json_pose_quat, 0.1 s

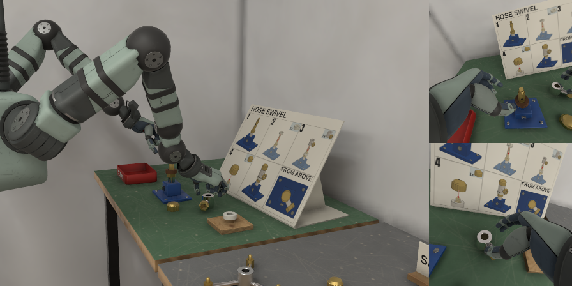R 512 -261 54, 33 41 -85, 78 -62 0, 46, tips 13 10 105, 21 68 106, 6 69 106, -8 35 51. L 503 -52 144, 6 -58 -81, -100 -10 0, 29, tips 12 -10 105, 12 -68 105, 5 -37 62, -9 -34 55. Base. Camera -289 -1190 442, 65 73 -20, 75 -66 1
{"right": {"position": [0.512, -0.261, 0.054], "rotation": [0.118, -0.865, -0.419, -0.247], "gripper": 0.046, "thumb": [0.013, 0.010, 0.105], "index": [0.021, 0.068, 0.106], "middle": [0.006, 0.069, 0.106], "ring": [-0.008, 0.035, 0.051]}, "left": {"position": [0.503, -0.052, 0.144], "rotation": [0.205, 0.705, -0.640, 0.227], "gripper": 0.029, "thumb": [0.012, -0.010, 0.105], "index": [0.012, -0.068, 0.105], "middle": [0.005, -0.037, 0.062], "ring": [-0.009, -0.034, 0.055]}, "base": [0.000, 0.000, 0.000]}

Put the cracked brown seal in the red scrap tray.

{"right": {"position": [0.492, -0.302, 0.071], "rotation": [0.112, -0.878, -0.386, -0.259], "gripper": 0.050, "thumb": [0.012, 0.008, 0.105], "index": [0.021, 0.071, 0.106], "middle": [0.006, 0.071, 0.105], "ring": [-0.008, 0.034, 0.055]}, "left": {"position": [0.505, -0.064, 0.121], "rotation": [0.203, 0.703, -0.644, 0.225], "middle": [0.006, -0.037, 0.062], "ring": [-0.009, -0.033, 0.056]}}
